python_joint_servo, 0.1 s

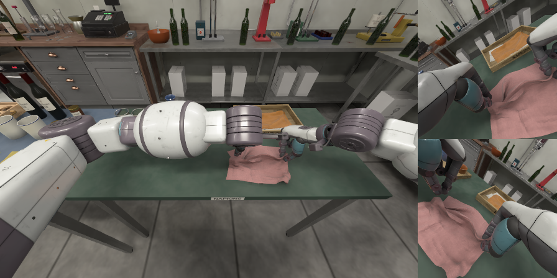R joints 96 79 -77 130 56 -52 44, 607 -296 867, 0 5 -100, 96 28 1, 0, tips 22 35 152, 27 54 152, 9 56 78. L joints 102 22 -81 123 37 -102 93, 603 -108 892, 1 -5 -100, -100 -2 -1, 0, tips 19 -47 153, 26 -61 154, 9 -56 79. Torso joints 383. Base. Head 0 46. Camera 233 0 1334, 70 0 -72, 0 -100 0
right.servo_j([1.675, 1.387, -1.341, 2.264, 0.983, -0.916, 0.764])
right.gripper.move(0.000)
right.move_thumb(0.022, 0.035, 0.152)
right.move_index(0.027, 0.054, 0.152)
right.move_middle(0.009, 0.056, 0.078)
left.servo_j([1.779, 0.386, -1.419, 2.152, 0.654, -1.778, 1.625])
left.gripper.move(0.000)
left.move_thumb(0.019, -0.047, 0.153)
left.move_index(0.026, -0.061, 0.154)
left.move_middle(0.009, -0.056, 0.079)
torso.move(0.383)
base.move(0.000, 0.000, 0.000)
head.move(0.001, 0.801)

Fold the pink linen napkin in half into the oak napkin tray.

right.move_thumb(0.022, 0.045, 0.150)
right.move_index(0.028, 0.049, 0.149)
left.servo_j([1.768, 0.389, -1.432, 2.162, 0.629, -1.777, 1.634])
left.gripper.move(0.017)
left.move_thumb(0.021, -0.028, 0.153)
left.move_index(0.023, -0.087, 0.156)
left.move_middle(0.009, -0.055, 0.088)
